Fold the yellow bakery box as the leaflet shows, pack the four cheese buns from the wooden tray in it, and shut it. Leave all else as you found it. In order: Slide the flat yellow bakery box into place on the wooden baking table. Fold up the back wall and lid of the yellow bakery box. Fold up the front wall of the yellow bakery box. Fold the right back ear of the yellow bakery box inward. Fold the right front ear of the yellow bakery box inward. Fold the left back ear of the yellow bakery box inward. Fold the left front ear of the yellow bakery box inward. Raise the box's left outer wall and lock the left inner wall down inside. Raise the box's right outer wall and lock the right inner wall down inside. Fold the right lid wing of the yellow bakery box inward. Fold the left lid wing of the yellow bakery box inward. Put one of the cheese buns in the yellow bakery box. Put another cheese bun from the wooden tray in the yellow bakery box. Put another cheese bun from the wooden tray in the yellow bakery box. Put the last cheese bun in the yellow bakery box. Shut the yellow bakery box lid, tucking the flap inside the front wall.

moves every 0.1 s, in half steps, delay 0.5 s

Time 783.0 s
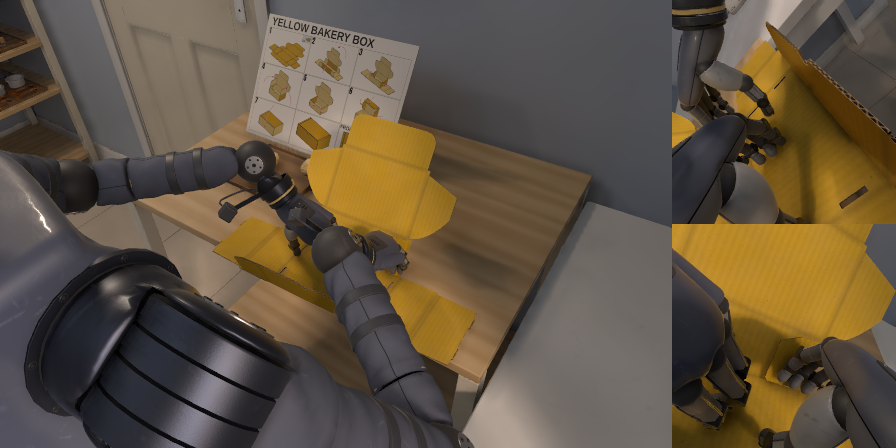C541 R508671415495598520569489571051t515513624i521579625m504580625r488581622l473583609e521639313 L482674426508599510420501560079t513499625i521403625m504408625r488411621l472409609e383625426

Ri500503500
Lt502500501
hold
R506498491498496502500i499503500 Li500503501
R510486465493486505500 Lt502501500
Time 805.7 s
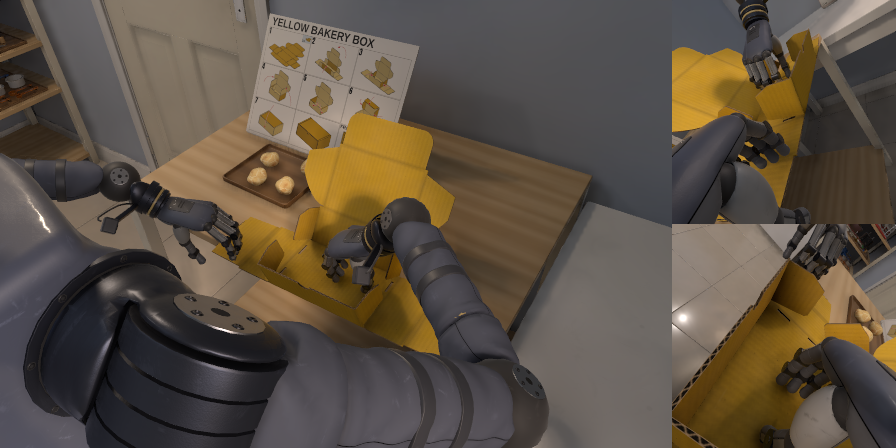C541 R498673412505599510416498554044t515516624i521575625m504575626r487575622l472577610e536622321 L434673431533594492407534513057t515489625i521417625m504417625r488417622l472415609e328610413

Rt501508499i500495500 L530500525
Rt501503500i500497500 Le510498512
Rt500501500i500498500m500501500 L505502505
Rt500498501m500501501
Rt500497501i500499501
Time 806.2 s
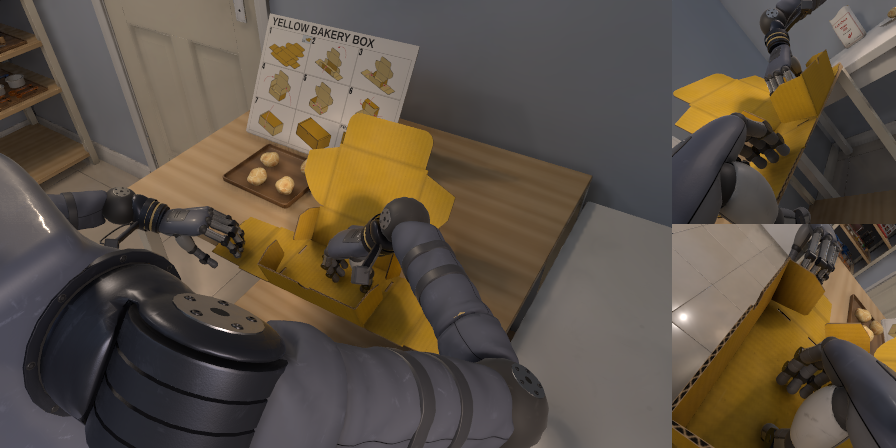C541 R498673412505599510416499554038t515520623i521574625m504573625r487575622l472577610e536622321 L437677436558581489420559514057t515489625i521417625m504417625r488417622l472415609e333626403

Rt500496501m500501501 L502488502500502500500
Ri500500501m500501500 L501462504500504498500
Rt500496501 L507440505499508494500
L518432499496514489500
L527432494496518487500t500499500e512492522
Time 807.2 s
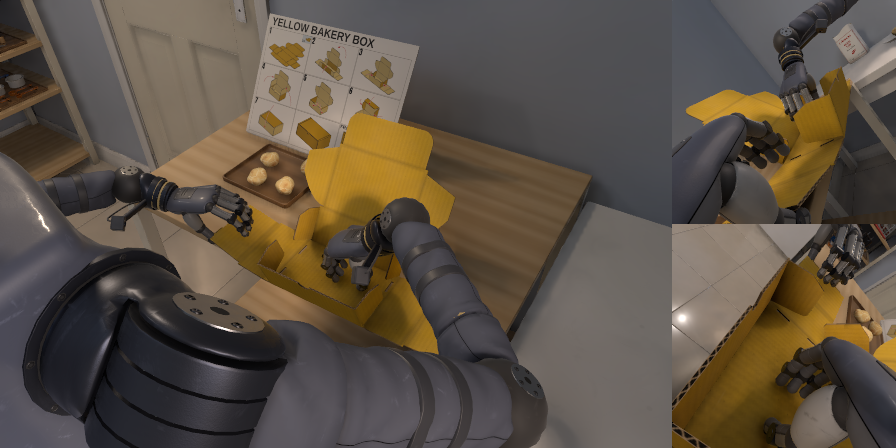C541 R498673413505599510416498554035t515524623i521573625m504574625r487575622l472577610e536622321 L442665438561578485425563519057t515490625i521417625m504417625r488417622l472415609e336624408

L557468487491518482500t500498499
L566472481489514482500t500497499
L569480475489508484500e559522502
L568490469490504486500t500498500e547520496
L560502470493500491500
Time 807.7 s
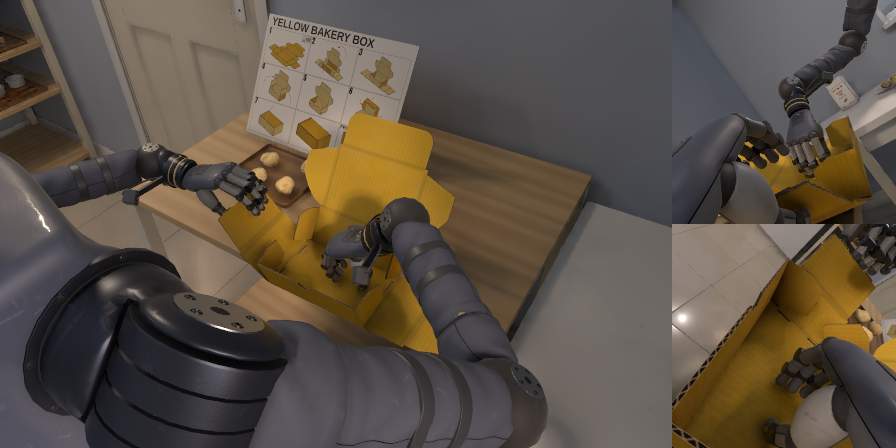C541 R498673413505599510416498554035t515524623i521573625m504574625r487575622l472577610e536622321 L451652435566568469438573529058t515490625i521417625m504417625r488417622l472415609e347626414

L549518474
L535522484t499498501
L519516493
L508508499t499501501
Lt498502500
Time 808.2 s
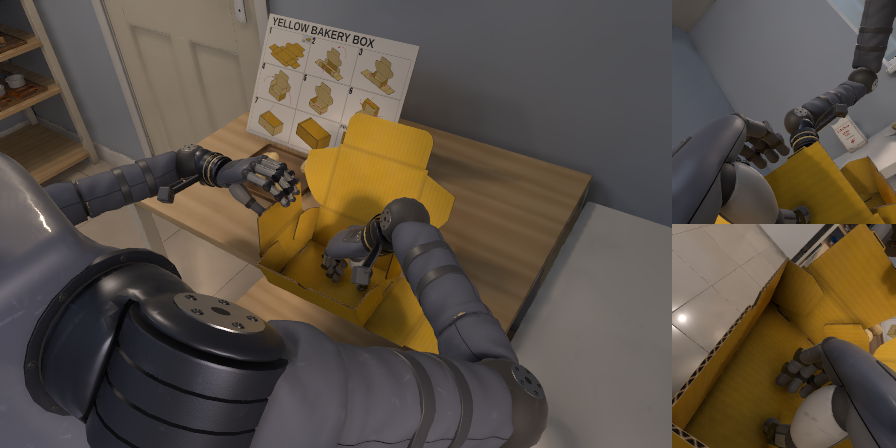C541 R498673413505599510416498554035t515524623i521573625m504574625r487575622l472577610e536622321 L468643429571553454456585529056t515488624i521417625m504417625r488417622l472415609e364633416

Lt498503500
hold
L488502512t498504500i500499500m500499500r500499500l501499500
L460492530502500502500t498505500
L435490548503500505500t498507500i500498500m500498500r500498500
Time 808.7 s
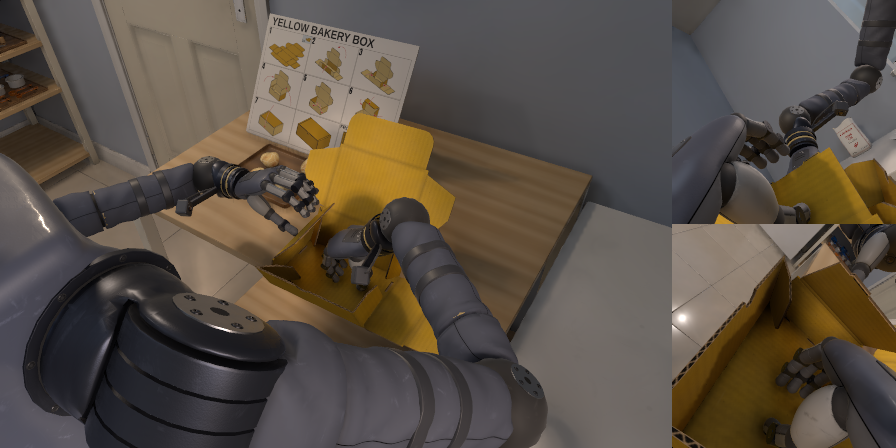C541 R498673413505599510416498554035t515523623i521573625m504574625r487575622l472577610e536622321 L476645424573550453458587527054t516486625i521417625m504417625r488417622l472415609e369635414

L419496557503500505500t499505500l500499500e449470516
L415506561503500507500t500504499i500498500m500498500r500498500e451468516
L417514561505500509500t501500500e459470513
L426524552506500511500t501498500e468474511
L442530543506500511500l500499500
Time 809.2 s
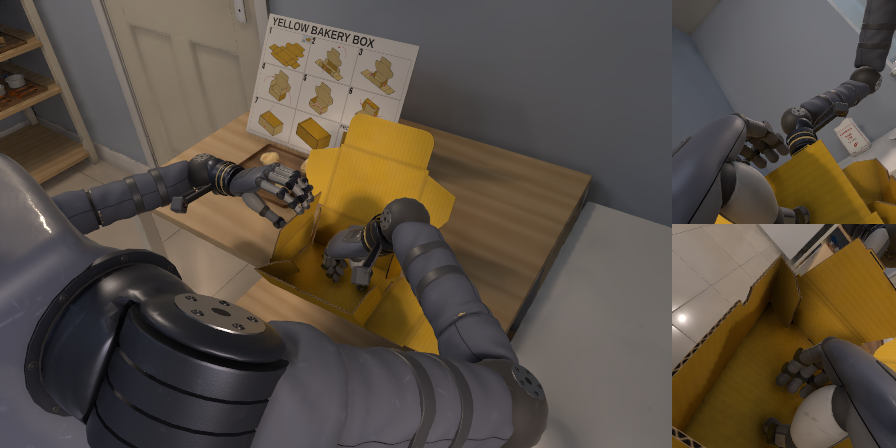C541 R498673413504599510416498554035t515524623i521573625m504574625r487575622l472577610e536622321 L472644426572551453457586528057t514489625i521417625m504417625r488416622l473414609e366634414

L462524530505500509500
L485512514
hold
hold
hold
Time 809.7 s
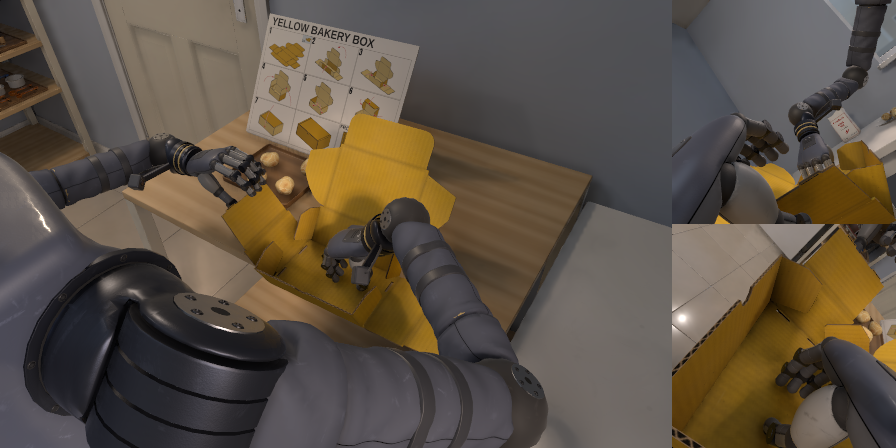C541 R498673413505599510416498554035t515524623i521573625m504574625r487575622l472577610e536622321 L449646441569558456452582532064t514493624i521415625m504415625r488414622l473413609e354626418

hold
hold
L506502501
hold
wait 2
L490508521504494499500
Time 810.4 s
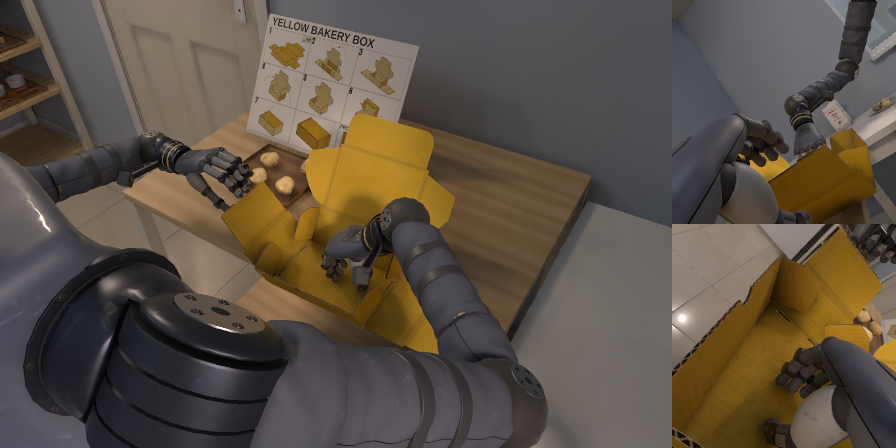C541 R498673413505599510416498554035t515524623i521573625m504574625r487575622l472577610e536622321 L444649445567561458449579533063t514492624i521415625m504415625r488414622l472412609e352625419

L479516539509486495500r500499500
L477526543509486493500
L482534533507488495500
L502542514504492499500
L519542497
L538522482e512508498
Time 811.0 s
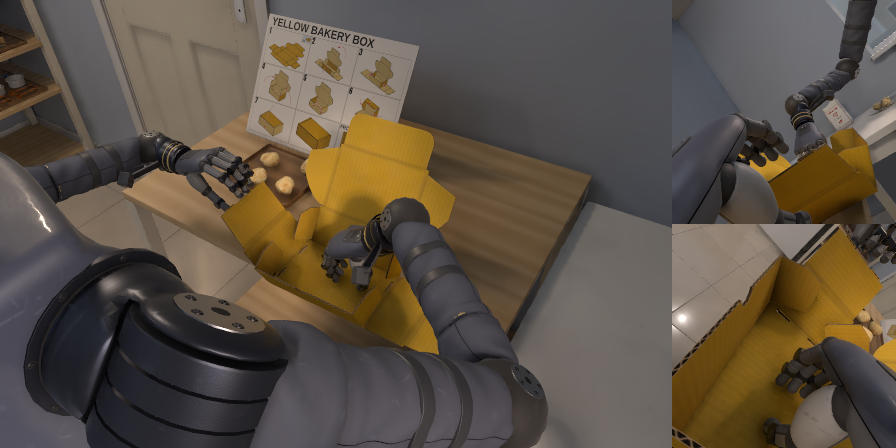C541 R498673413504599510416498554035t515524623i521573625m504574625r487575622l472577610e536622321 L443650446568562460448579534063t514492624i521415625m504415625r488414622l472412609e352625418

L547498474
L554478471502500502500
L556470467503500505500t501500500i500499500m500499500
L558470467503500507500
L558476467503500507500
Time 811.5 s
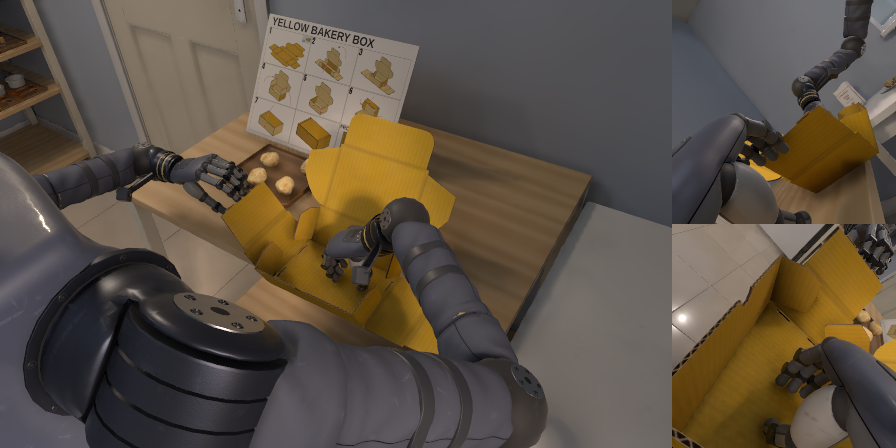C541 R498673413505599510416498554035t515524623i521573625m504574625r487575622l472577610e536622321 L441658452573561470448579533063t514492624i521415625m504415625r488413622l472412609e353628416

L561482466505500507500e509496510
L559488465507500509500t500502500i500498500m500498500r500498500l501501501
L554498471506500511500i500497500
L547510474506500511500t500502500i500496500m500498500r500498500l500497500
L538518480508500512500
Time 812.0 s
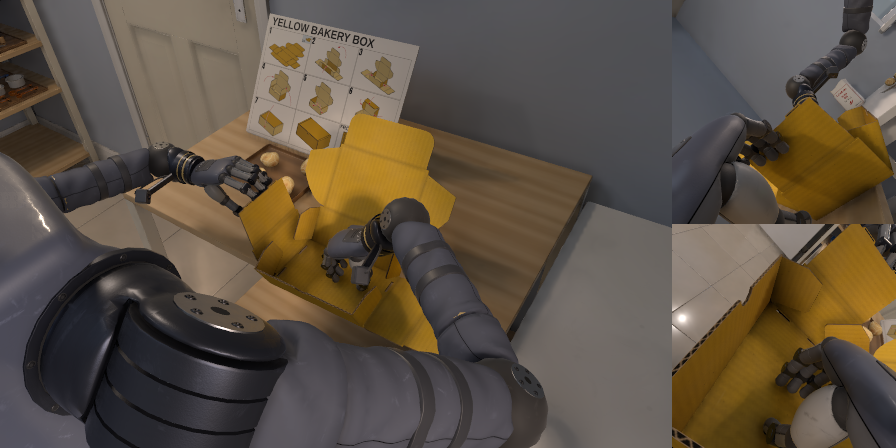C541 R498673413505599510416498554035t515524623i521573625m504574625r487575622l472577610e536622321 L455653443571564471446576535063t515492624i521414625m504414625r488413622l472412609e354629416

L529522487508500512500t500499500i500499500m500501500r500501500l499499500
L517522495508500512500t500499500
L508520499506500511500
L504514503503500509500i501503500
hold
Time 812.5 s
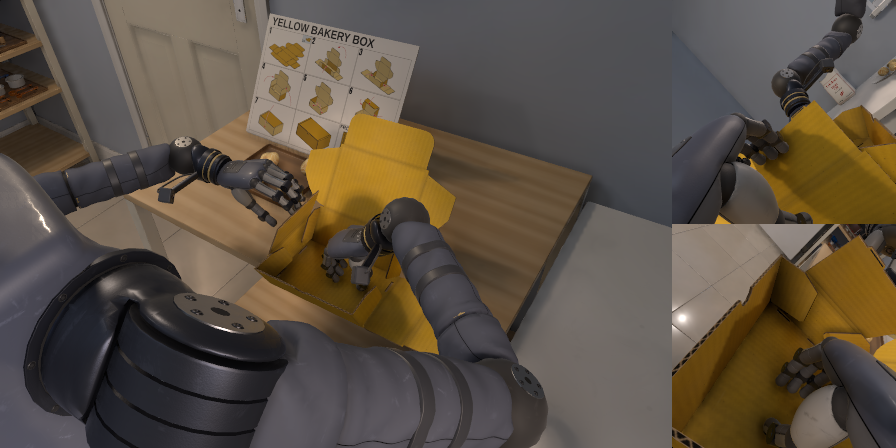C541 R498673413505599510416498554035t515524623i521573625m504574625r487575622l472577610e536622321 L469651434565572475439569539066t515494624i521413625m504412625r488412622l473412609e358628418

Li501504501
Li500504501
L502506502502500502500
L504510501503500505500i500505500
L506512501505500507500t500499500m500501500r500502500l500501500
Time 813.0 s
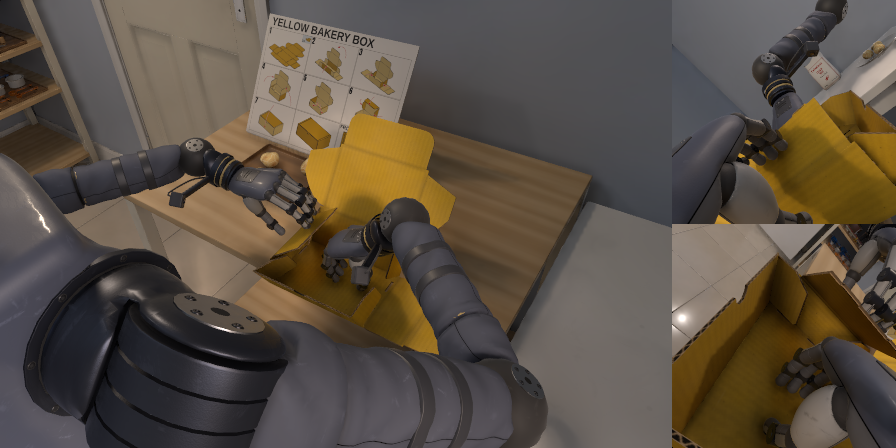C541 R498673413505599510416498554035t515524623i521573625m504574625r487575622l472577610e536622321 L472655432558579479433561543067t515493624i521410625m504413625r488412622l472411609e361627420

L506512501505500509500t500496500i500501500
L504514503505498509500t500490500i500503500m500503500r500505500l500504500
L497514506t501479498i499510500m500506500
L492512509t502469494i499519499m500510499
Lt502473493i500520498m500511498l500501500
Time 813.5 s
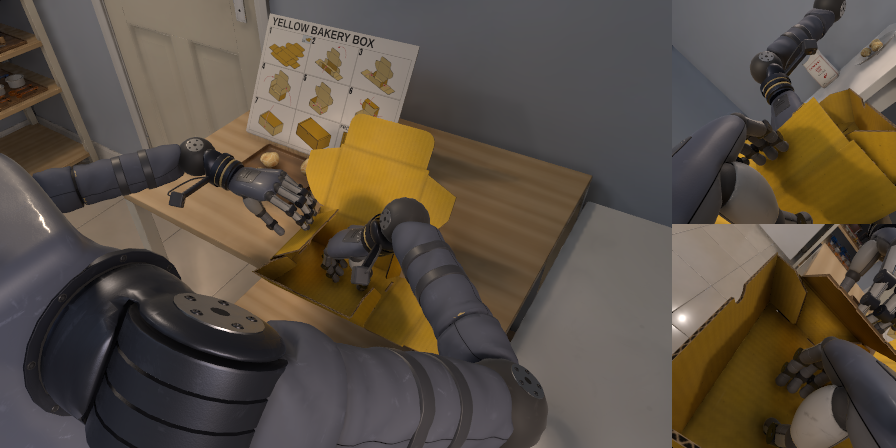C541 R498673413505599510416498554035t515524623i521573625m504574625r487575622l472577610e536622321 L472656432557580480432559544066t515493624i521412626m504413625r488412622l472411609e361627421

L501508506t499516502i501502500m500499501
Li501496500m500495501
Li501494501m500494501
L504506503500502500500i500495500
Li500495500
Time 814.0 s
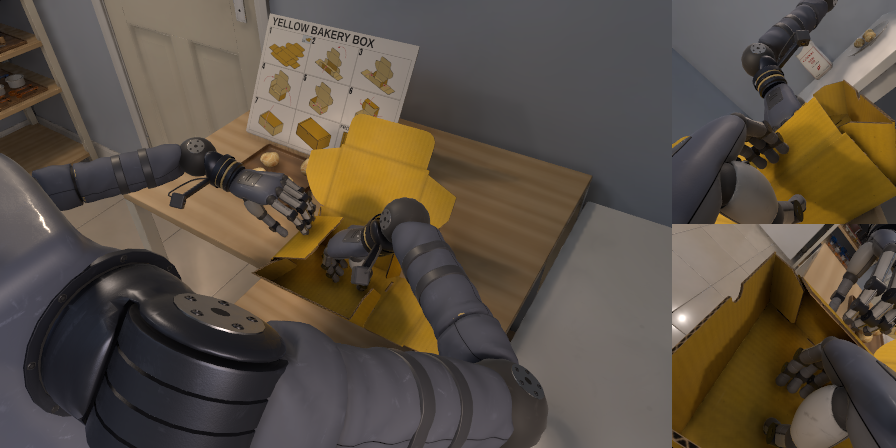C541 R498673413505599510416498554035t515524623i521573625m504574625r487575622l472577610e536622321 L472658432553583483429555545047t516478624i521415626m504418625r488417622l472415609e360626421

hold
hold
hold
Li501498501
L504502503t500503500i501494501m500497500r500497500l500497500
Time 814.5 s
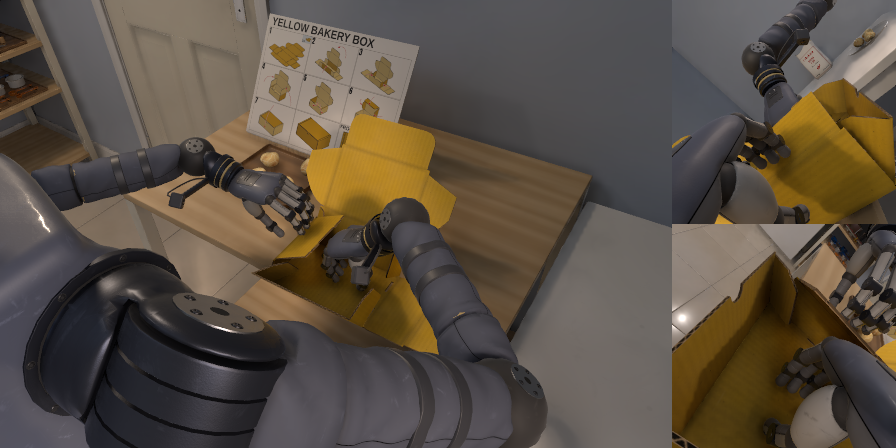C541 R498673413505599510416498554035t515523623i521573625m504574625r487575622l472577610e536622321 L471658432553583483430555545053t515487625i521420625m504419625r488418622l472416609e360626421

L501494504t500505500i501492500m500495500r500496500l500495500
L497484506m500496500r500496500
L497478506498500500500
L499476506i500498500e490484509
L503476505500500502500i499499500
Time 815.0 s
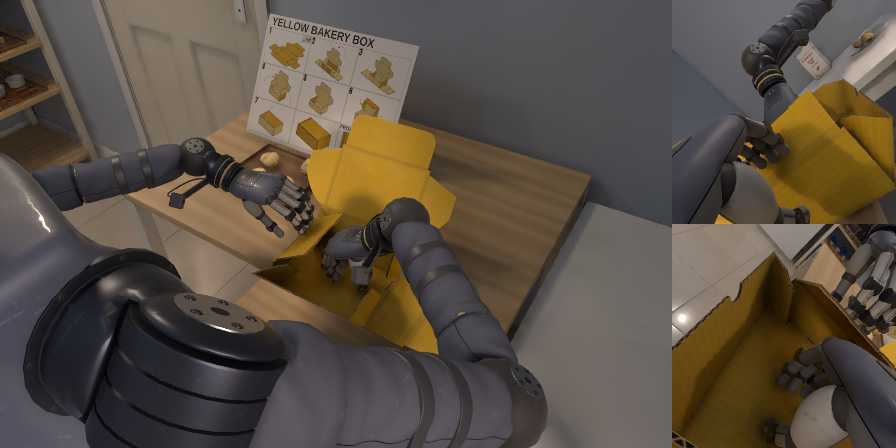C541 R498673413505599510416498554035t515523623i521573625m504574625r487575622l472577610e536622321 L471659432553583483430555546055t515488625i521418625m504418625r488418622l472416609e360626421

L508476501501500504500i499500500
L515488494503500505500i499501500
L522500492503500505500i500502500
L524510490503500507500i500502500
L522512492503500507500
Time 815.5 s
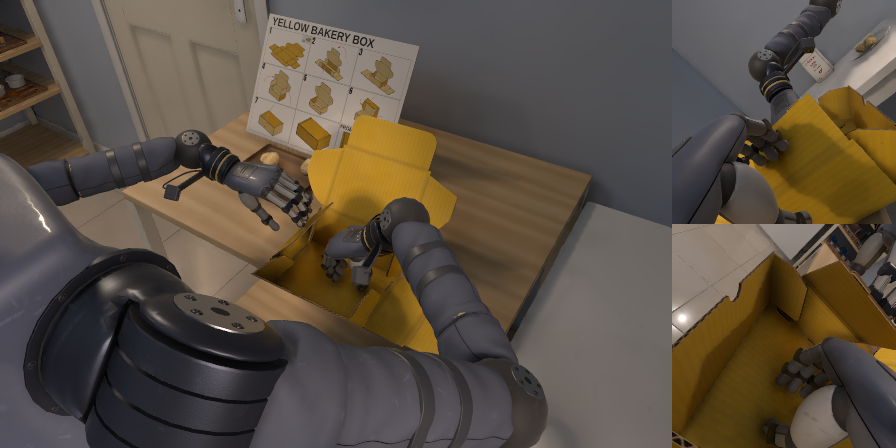C541 R498673413505599510416498554035t515524623i521573625m504574625r487575622l472577610e536622321 L470654433554582482430555545065t515493625i522411625m504414625r488413622l472411609e358623423

L515516494503500505500
L512518498503500505500
L508518499503500505500i500501500
L506516501
L504514503i501502500
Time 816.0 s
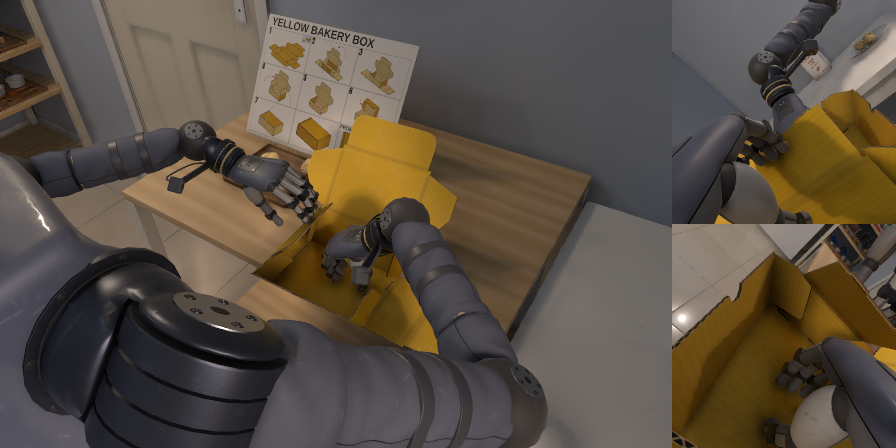C541 R498673413505599510416498554035t515524623i521573625m504574625r487575622l472577610e536622321 L473651431550585484428551547065t515493625i521413625m504414625r488413622l472411609e360621425

L504508503500498502500i501503500
hold
hold
L487488514497500495500i500503500
L469472525492502488500
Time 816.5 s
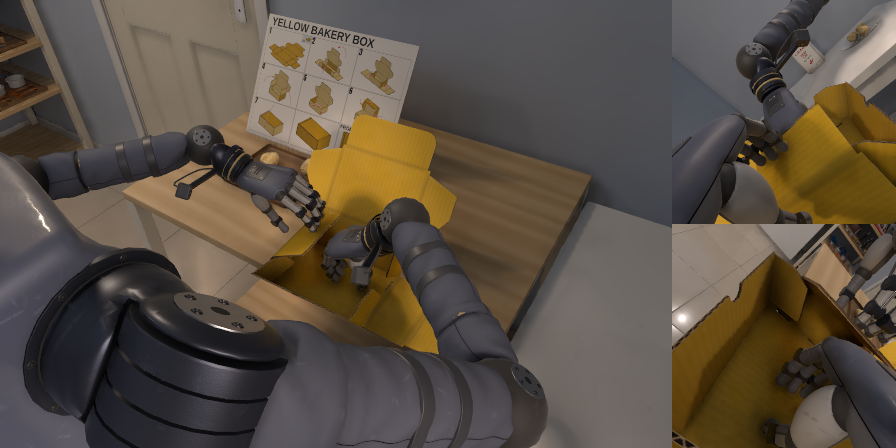C541 R498673413505599510416498554035t515524623i521573625m504574625r487575622l472577610e536622321 L475654430547587486426547548065t515493625i521412625m504414625r488413622l472411609e363622425

L451476536487500482500
L440490545486500477500i500501501
L433506547484500477500e466512476
L433520549484500477500i500499500e475512478
L435532548487500480500
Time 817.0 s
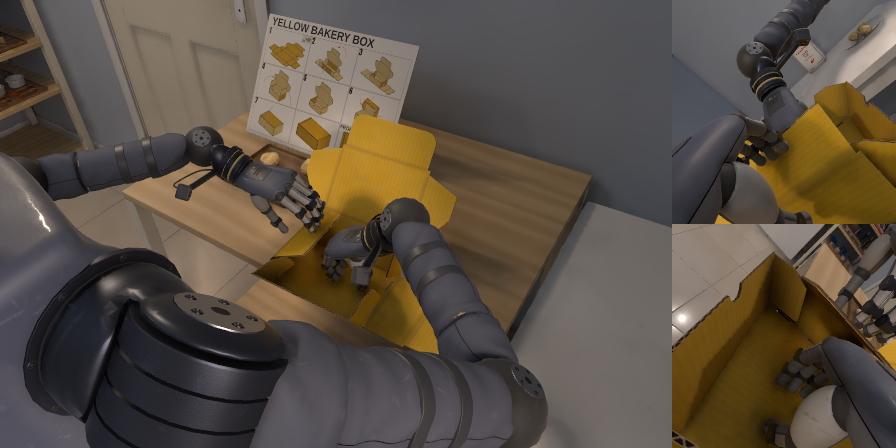C541 R498673413505599510416498554035t515524623i521573625m504574625r487575622l472577610e536622321 L475654430547587486426548547065t515493625i521413625m504414625r488413622l472411609e361622425

R507524495 L440538545489500484500i500498500
R507496495 L449538538491500490500i500499500
R507462495496502497500t500495501i500502500m500501500 L460532530495502495500
R507420497493510503500t500485501i500513499m500513500r500513500l499511498 L479518515
R508400491491520507500t500465497i500533495m500530497r500532496l498528491 L494506501500500500500
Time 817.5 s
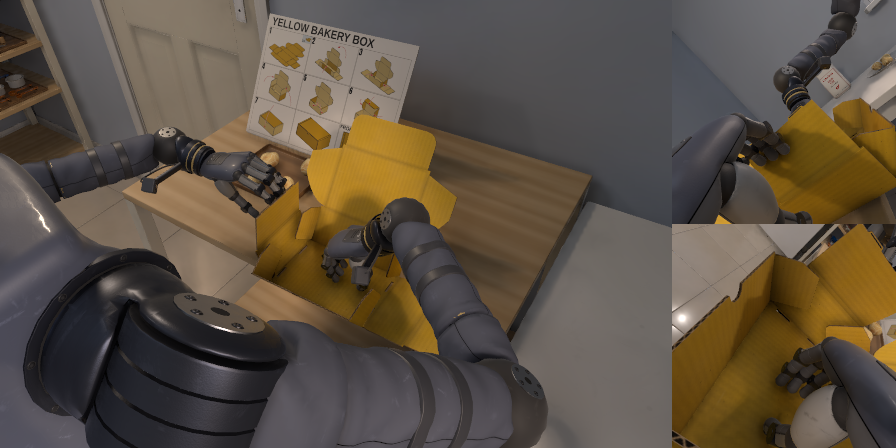C541 R498673413505599510416498554035t515524623i521573625m504574625r487575622l472577610e536622321 L457651441565572475439569539063t515493625i521416626m504414625r488413622l472411609e352624419

R508412489490528510500t500454488i500542489m500546488r500544489l498539481
R512436492490532512500t500465487l499527485
R513464496492534513500t499481489i500520490l501512491
R511488498494534511500t500493495i500509495m500507496r500508495l500506494
R509500497494534511500 L500500500
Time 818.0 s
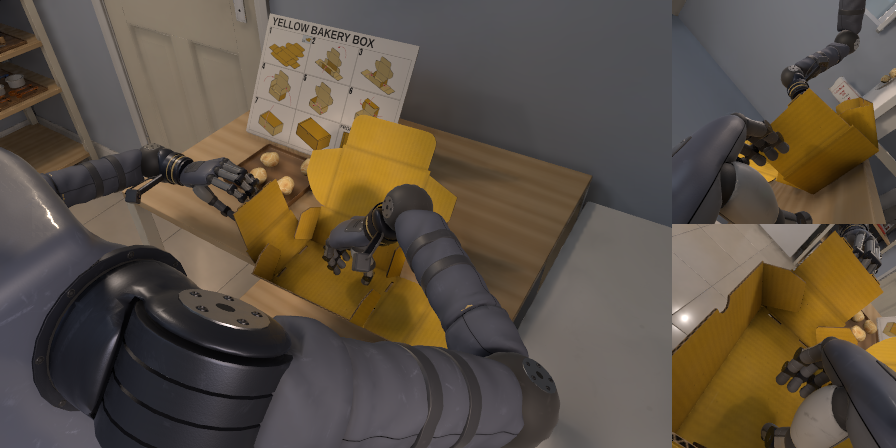C541 R500665412505600507418500557047t515516625i521578625m504578625r487579622l472580609e539618321 L445659450571564470446577535064t515493625i521414626m504414625r488413622l472411609e353627417

R509502497496534511500r500503498
R509504497498536512500l500501499
R509504495496536511500
R509504495496534511500
R509504497496534511500
